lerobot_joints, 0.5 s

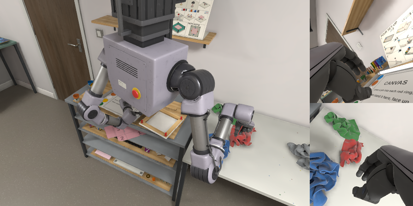R joints -13 22 131 16 -84 14, 381 -330 252, -9 0 -100, 100 0 -9, 21, tips 15 29 124, 22 65 125, 5 65 125, -11 40 66, -27 38 59. L joints -41 4 87 -103 -66 136, 198 415 135, 36 65 -67, -32 -58 -74, 36, tips 15 -21 125, 23 -72 125, 5 -72 126, -11 -40 66, -27 -38 60. Torso joints 737. Base. Camera -470 -519 1019, 57 55 -61, 71 -71 2
{"right_j1.pos": -13.0, "right_j2.pos": 22.1, "right_j3.pos": 131.0, "right_j4.pos": 15.7, "right_j5.pos": -84.2, "right_j6.pos": 14.4, "right_grip.pos": 22, "right_thumb_x.pos": 14.9, "right_thumb_y.pos": 28.7, "right_thumb_z.pos": 124.2, "right_index_x.pos": 22.1, "right_index_y.pos": 65.0, "right_index_z.pos": 125.0, "right_middle_x.pos": 5.0, "right_middle_y.pos": 65.1, "right_middle_z.pos": 125.3, "right_ring_x.pos": -11.3, "right_ring_y.pos": 39.9, "right_ring_z.pos": 66.0, "right_little_x.pos": -27.1, "right_little_y.pos": 37.8, "right_little_z.pos": 59.1, "left_j1.pos": -40.9, "left_j2.pos": 4.4, "left_j3.pos": 87.2, "left_j4.pos": -102.7, "left_j5.pos": -65.8, "left_j6.pos": 135.8, "left_grip.pos": 37, "left_thumb_x.pos": 14.6, "left_thumb_y.pos": -21.5, "left_thumb_z.pos": 124.7, "left_index_x.pos": 22.7, "left_index_y.pos": -72.0, "left_index_z.pos": 125.3, "left_middle_x.pos": 5.0, "left_middle_y.pos": -72.4, "left_middle_z.pos": 125.6, "left_ring_x.pos": -11.3, "left_ring_y.pos": -39.9, "left_ring_z.pos": 66.1, "left_little_x.pos": -27.0, "left_little_y.pos": -37.5, "left_little_z.pos": 59.7, "t1.pos": 737.1, "forward.pos": 0.0, "left.pos": 0.0, "turn_left.pos": 0.0}

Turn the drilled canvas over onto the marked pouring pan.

{"right_j1.pos": -13.1, "right_j2.pos": 22.2, "right_j3.pos": 131.1, "right_j4.pos": 15.8, "right_j5.pos": -84.2, "right_j6.pos": 14.4, "right_grip.pos": 22, "right_thumb_x.pos": 14.6, "right_thumb_y.pos": 28.3, "right_thumb_z.pos": 124.5, "right_index_x.pos": 21.7, "right_index_y.pos": 65.7, "right_index_z.pos": 125.1, "right_middle_x.pos": 5.0, "right_middle_y.pos": 65.6, "right_middle_z.pos": 125.0, "right_ring_x.pos": -11.6, "right_ring_y.pos": 40.4, "right_ring_z.pos": 65.8, "right_little_x.pos": -27.4, "right_little_y.pos": 37.8, "right_little_z.pos": 58.7, "left_j1.pos": -40.9, "left_j2.pos": 4.4, "left_j3.pos": 87.2, "left_j4.pos": -102.7, "left_j5.pos": -65.9, "left_j6.pos": 135.9, "left_grip.pos": 37, "left_thumb_x.pos": 14.8, "left_thumb_y.pos": -20.7, "left_thumb_z.pos": 124.2, "left_index_x.pos": 22.3, "left_index_y.pos": -72.1, "left_index_z.pos": 125.3, "left_middle_x.pos": 5.0, "left_middle_y.pos": -72.2, "left_middle_z.pos": 125.8, "left_ring_x.pos": -11.5, "left_ring_y.pos": -40.0, "left_ring_z.pos": 65.8, "left_little_x.pos": -27.0, "left_little_y.pos": -37.5, "left_little_z.pos": 59.8, "t1.pos": 737.1, "forward.pos": -12.5, "left.pos": -146.9, "turn_left.pos": -0.3}
